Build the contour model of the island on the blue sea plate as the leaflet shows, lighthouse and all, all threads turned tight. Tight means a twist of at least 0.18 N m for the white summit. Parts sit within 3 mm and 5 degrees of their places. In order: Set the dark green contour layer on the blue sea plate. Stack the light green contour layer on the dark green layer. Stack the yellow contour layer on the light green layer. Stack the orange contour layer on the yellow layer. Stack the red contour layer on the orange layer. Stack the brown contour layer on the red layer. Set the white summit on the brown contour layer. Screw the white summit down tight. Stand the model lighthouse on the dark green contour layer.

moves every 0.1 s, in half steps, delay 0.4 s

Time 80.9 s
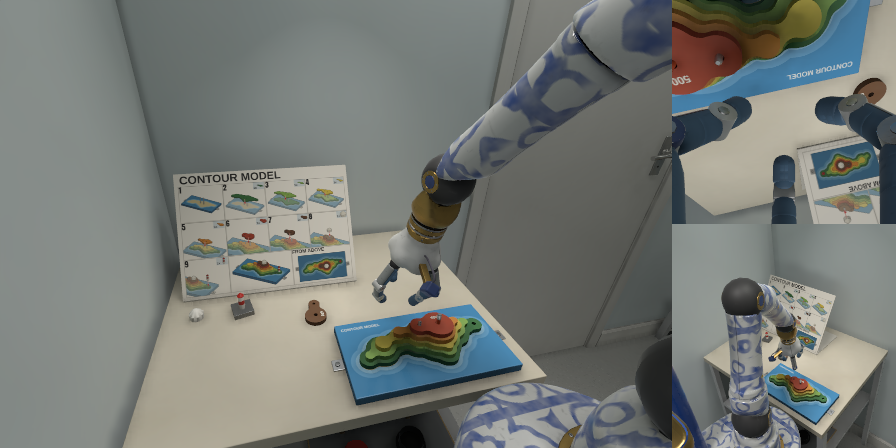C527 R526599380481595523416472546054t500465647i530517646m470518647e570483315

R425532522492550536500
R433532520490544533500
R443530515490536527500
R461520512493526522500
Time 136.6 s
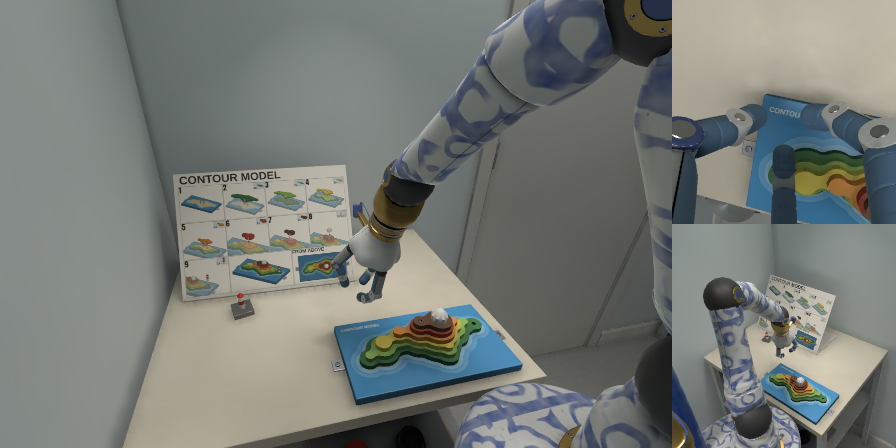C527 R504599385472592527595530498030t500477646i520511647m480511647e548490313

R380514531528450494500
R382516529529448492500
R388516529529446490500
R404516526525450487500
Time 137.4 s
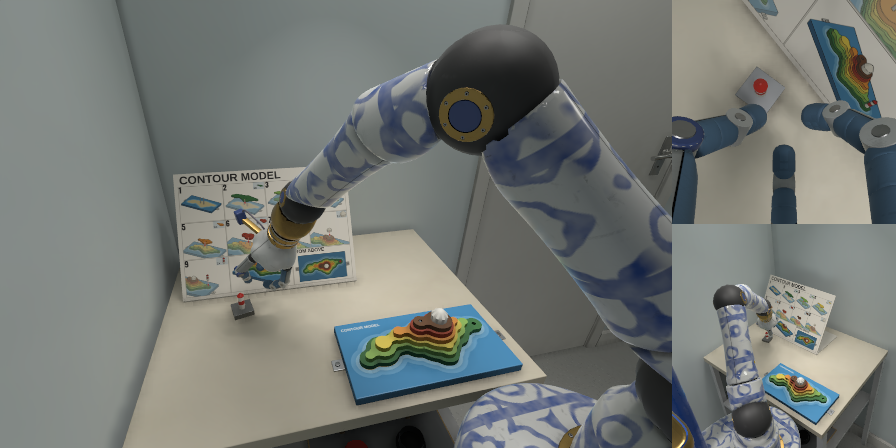C527 R453604399456583534573510568030t500477646i520511647m480511647e525510326

R496500502502498500500
hold
hold
R504504500492500492500
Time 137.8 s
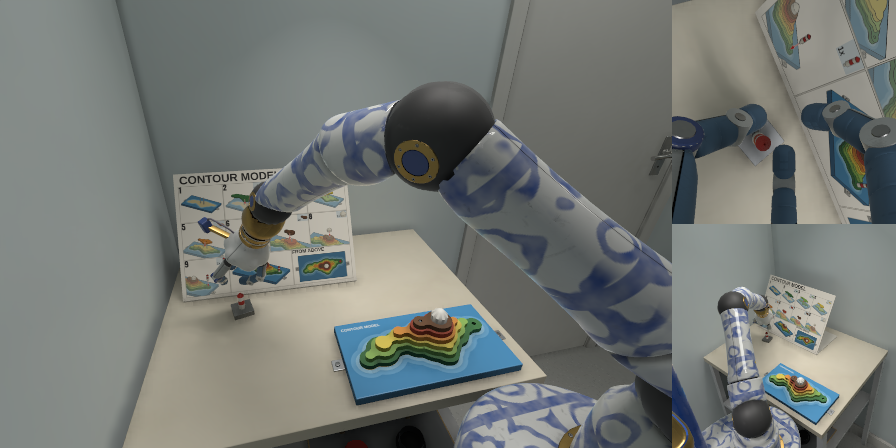C527 R443606401455583533559500581030t500477646i520511647m480511647e521515328

R506508498487498481500
R508512494480498471500
R510514493476500465500
R510516495476500465500
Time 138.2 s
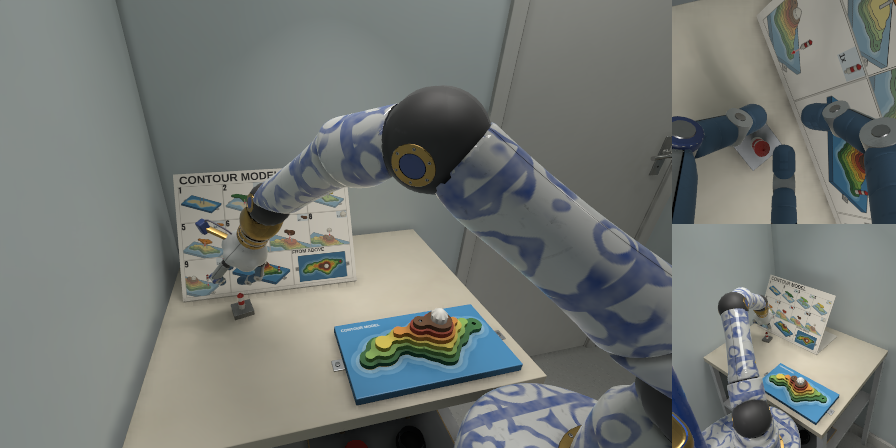C527 R443607401455583533558500581030t500477646i520511647m480511647e520517329

R510522497478500469500
R508534496483500477500
R504544496491500487500
R502542498
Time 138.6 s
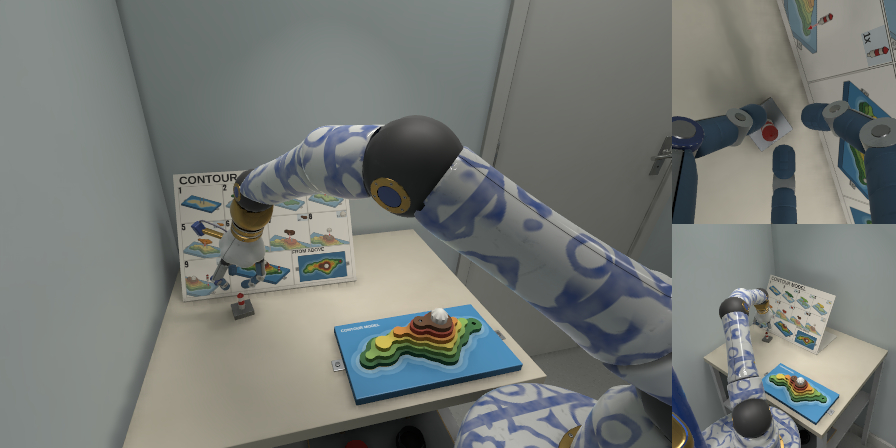C527 R445609400471593521558500582030t500477646i520511647m480511647e516524330

R502530500t500502500i497499500m503498500
R502514500t500508500i493496500m508496500
R500504500t500511500i490494500m510494500
Rt500502500i497498499m503498499
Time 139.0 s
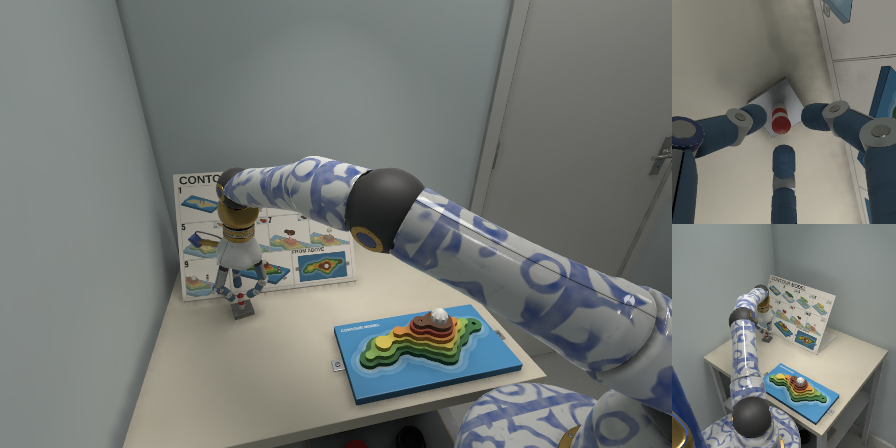C527 R447616399488599509558499582030t500477646i520511647m480511647e513539338

R500500500t500506498i491495496m509495496
Rt500504500i497498500m503498500
Rt500504499i495497498m505497498
Rt500508496i490494494m511494494
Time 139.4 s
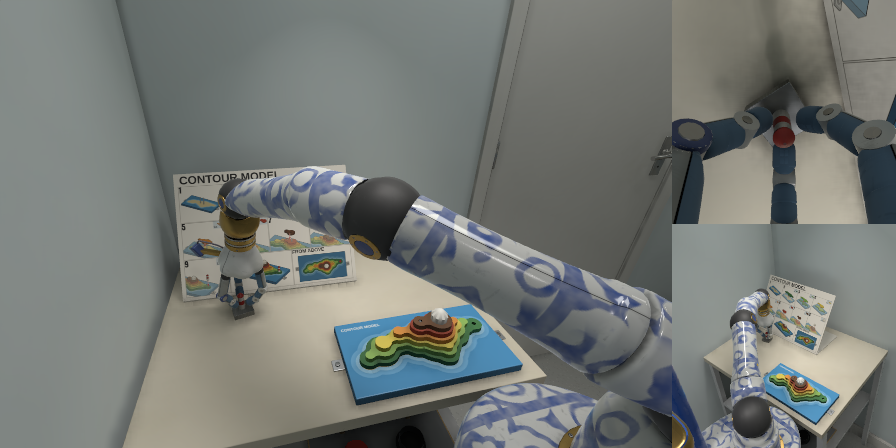C527 R447620399488599509558500582014t500486647i513508647m487507647e512541338

Rt500512493i484491489m516491489
Ri485492490m515491490
Ri486492491
hold
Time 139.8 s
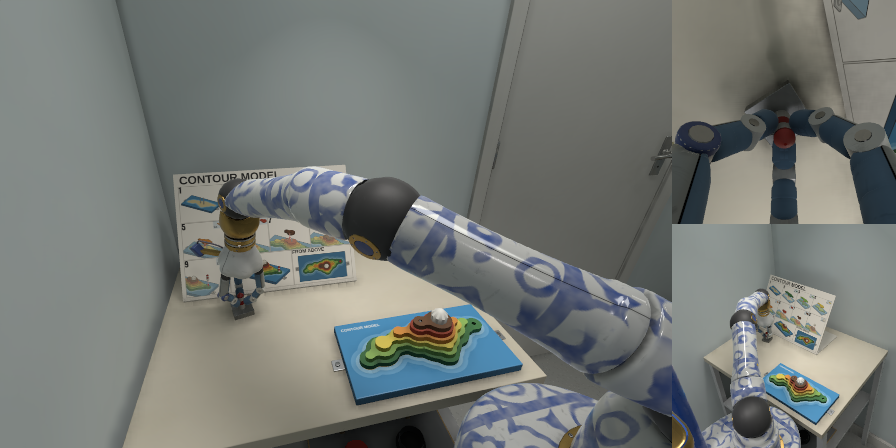C527 R447620399488599509558500582010t500486647i511506646m489506646e512541338

hold
R502478500
R506460500
R526458498e507454480
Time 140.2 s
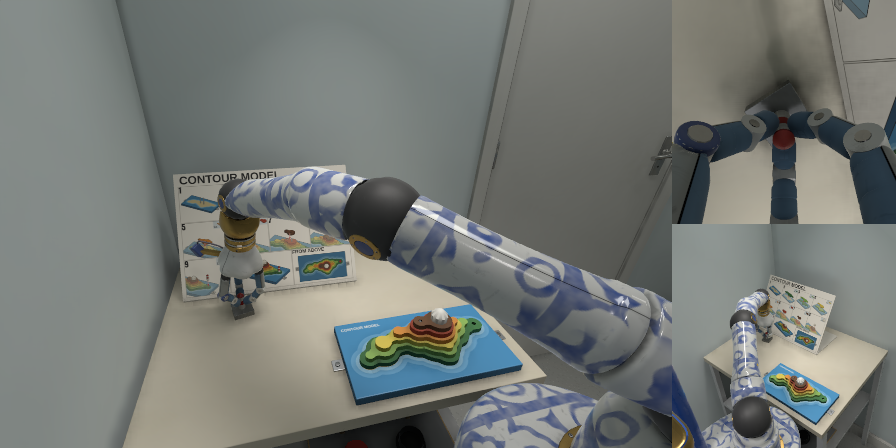C527 R447620399488599509558500582008t500487646i510506645m490506646e512541338

R550468495
R581476489
R607484488
R623486485498500498500
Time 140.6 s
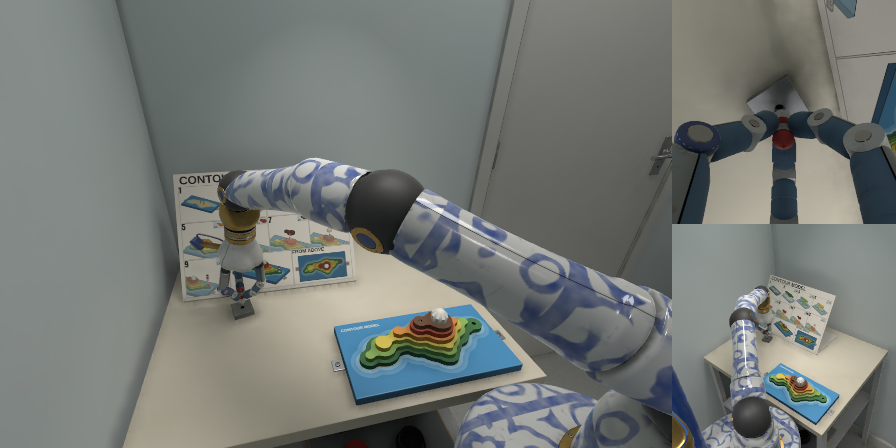C527 R449614399488599509558500582008t500487646i510506645m490506646e513535336

R625488485
R625488487
R625488487
R625488487498500496500
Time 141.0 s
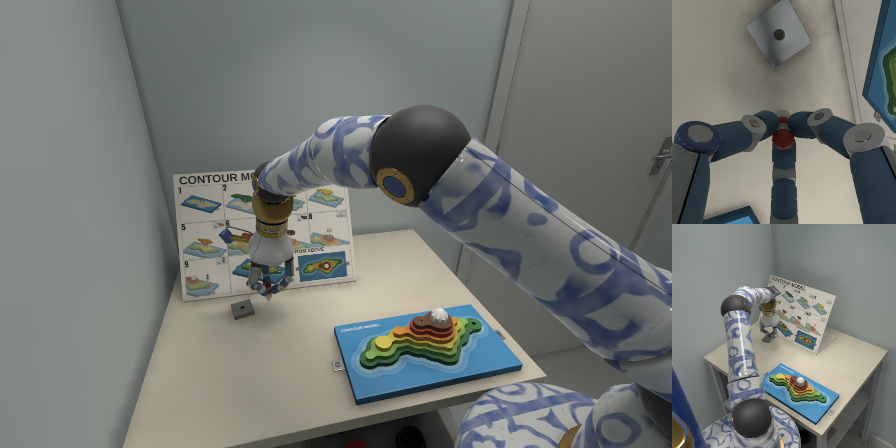C527 R470610396487599509558500582008t500487646i510506645m490506646e522515330

R625490487
R625492487e559458490
R627492488498500498500
R627492488
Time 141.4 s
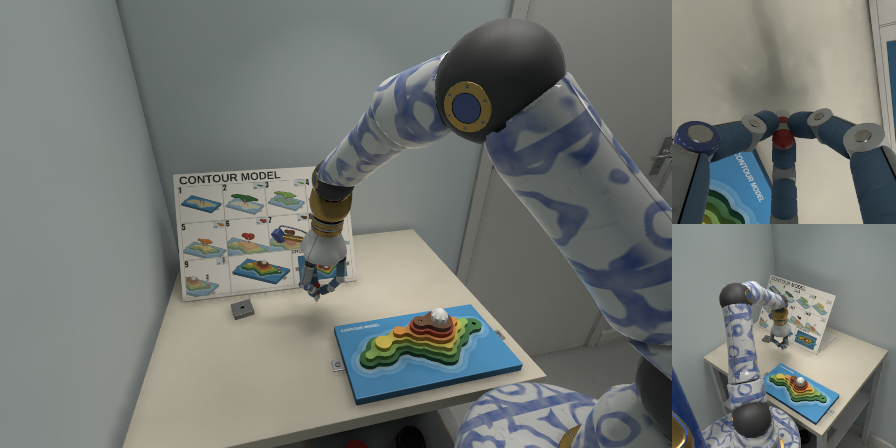C527 R493608393487599508558500582008t500487646i510506645m490506646e532504327

R627494490
R627496490498500496500
R627496488
R625498487
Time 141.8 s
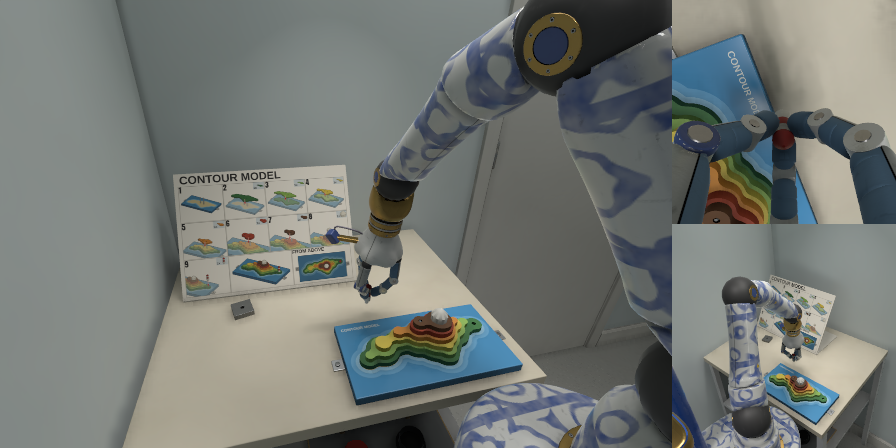C527 R520606389488599508558501582008t500487646i510506645m490506646e546494325

R623500489498500498500
R613504493
R595506494
R564512496
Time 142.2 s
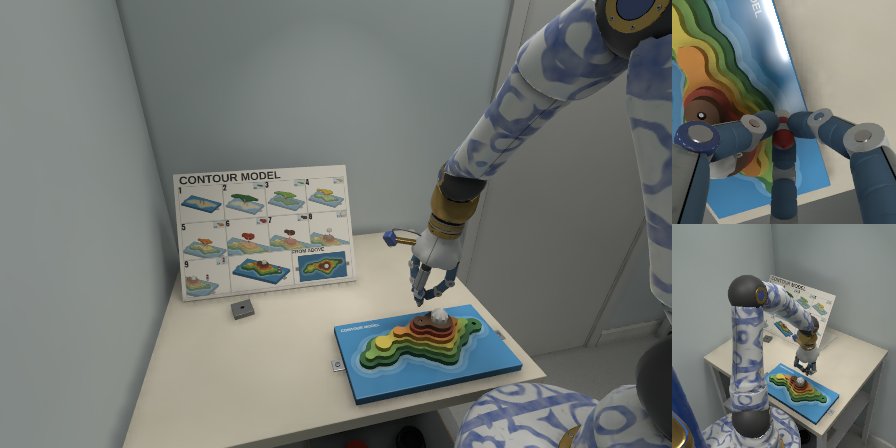C527 R549606385489599507558501582008t500487646i510506645m490506646e563486323

R538516498
R516512499
R506502500498500498500
hold
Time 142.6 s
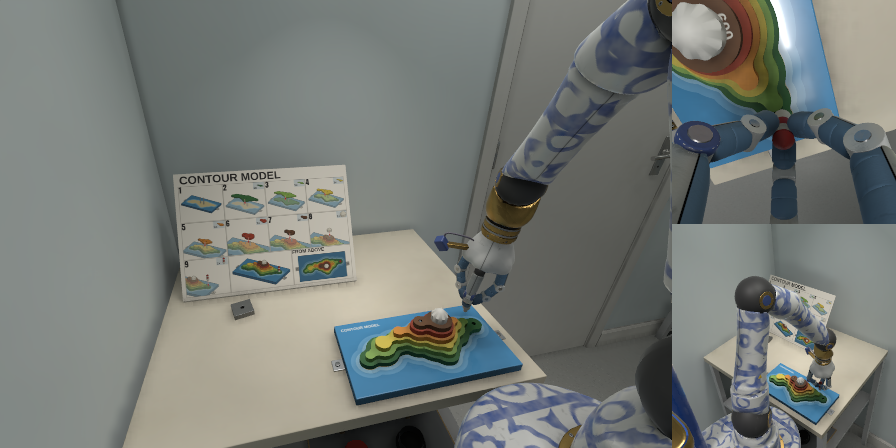C527 R568607383489599506558501582008t500487646i510506645m490506646e569485323

hold
R498512500500500496500
R498522498498500494500
R498522498498500494500
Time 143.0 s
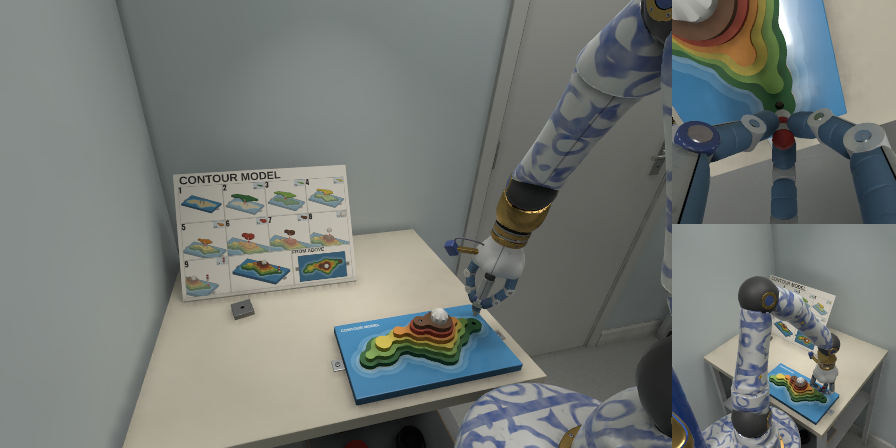C527 R571608383490599505558502582008t500487646i510506645m490506646e570485326

R500516500
R500512498i487491492m514491491
R500508500
R500506500
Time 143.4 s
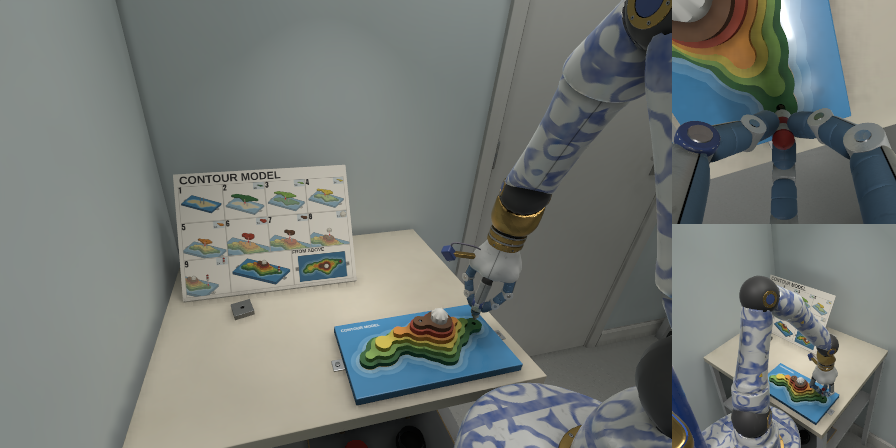C527 R571612383493600505558500582008t500487646i510506645m490506646e567487328

R500506500
hold
hold
R500500500
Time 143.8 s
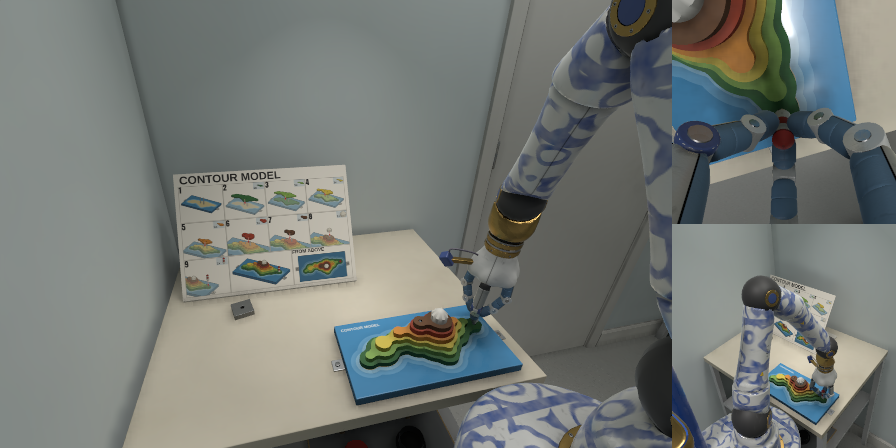C527 R571614383493600505558500582008t500487646i510506645m490506646e566488330

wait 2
R500502500
R500506500
R500506500
R500506500
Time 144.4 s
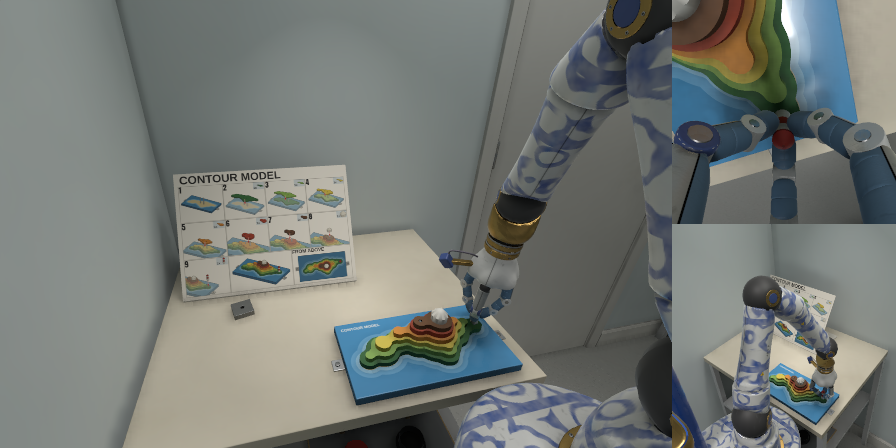C527 R571615383493600505558500582008t500487646i510506645m490506646e566488330

hold
hold
hold
Rt500506497i493496496m507495496
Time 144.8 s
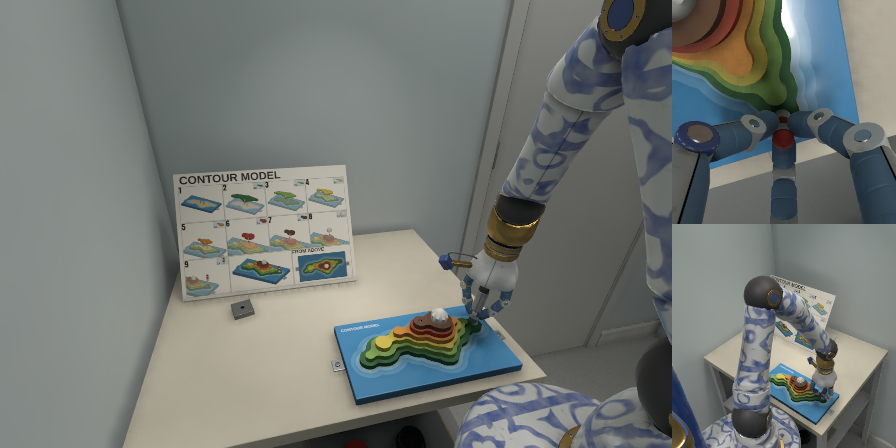C527 R571616382493600505558500582008t500487646i510506645m490506646e566488331

Rt500501500i499500500m501500500
Rt500499500i501500500m499501500
Rt500498500i501501500m499501500
Rt500498499i502501499m498501499
Rt500497500i502501500m498501500
Rt500493500i507504500m492504500
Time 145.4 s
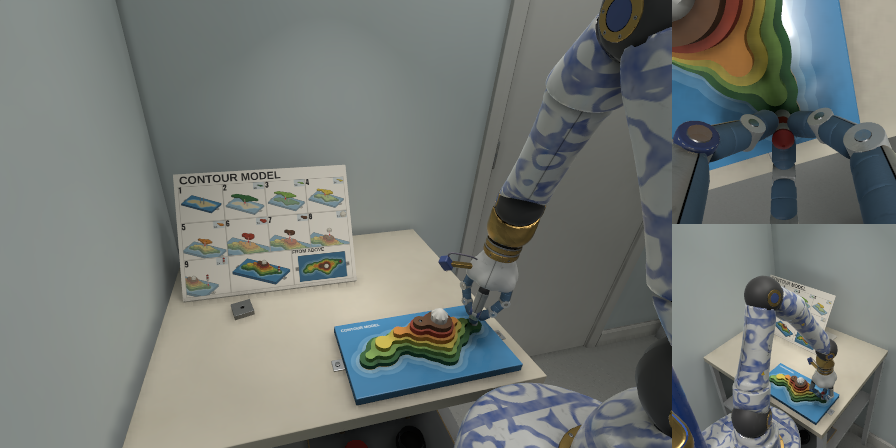C527 R571616383493600505558500582010t500486646i511506646m490506646e566488331

Ri507504501m493504501
hold
Rm497502501
hold
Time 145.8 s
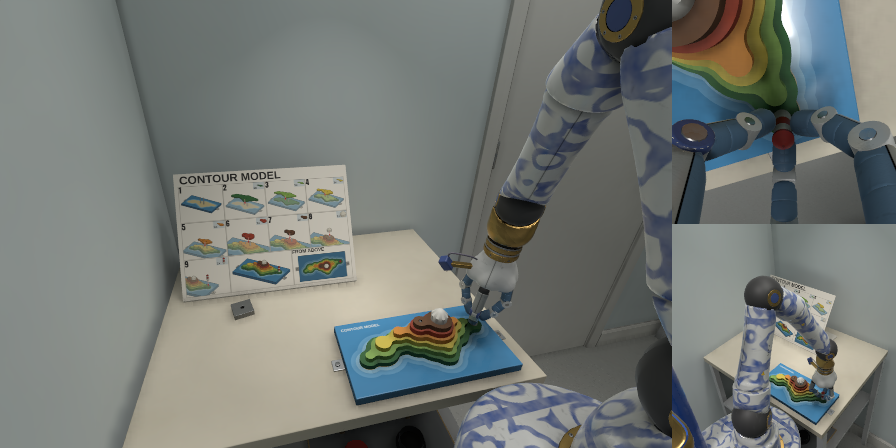C527 R571616383493600505558500582015t500483646i513507645m487508646e566488331

hold
R500480500
R500460502t500497501i503502501m497501500e504486466
R501444510508500500500t500491501i508505501m492504500
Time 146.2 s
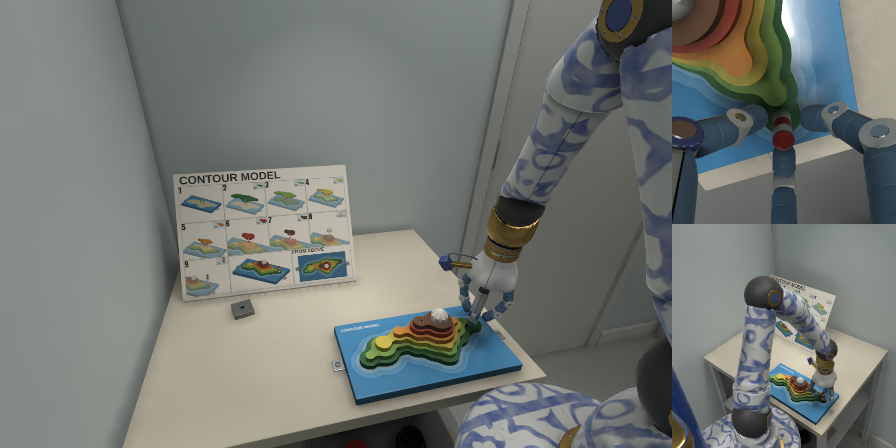C527 R571616383493600505558500582029t500478646i519511646m481511647e566488331

R505438524518500501500t500486500i512507500m488507500
R510434539530502500500i510506500
R511434551538502500500
R509438555540502500500
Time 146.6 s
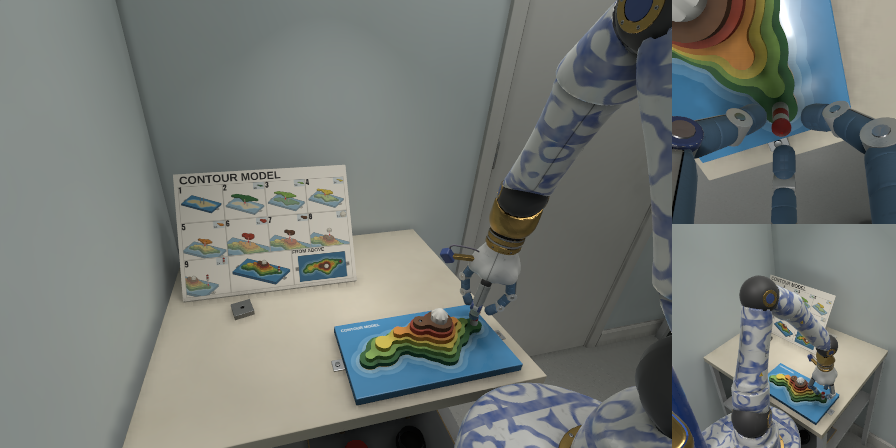C527 R571609384493600507558498582035t500474647i522513647m478513647e568486325

R509446553538502500500
R506460538530500502500
R505474524520500501500
R503486514
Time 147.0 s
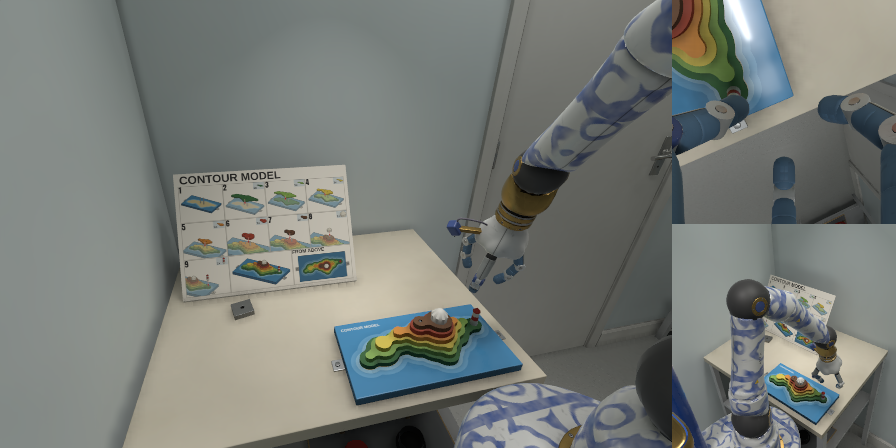C527 R573595394493595531559478578057t500463646i531518647m468518647e578482313

R502496506504500500500
hold
hold
hold
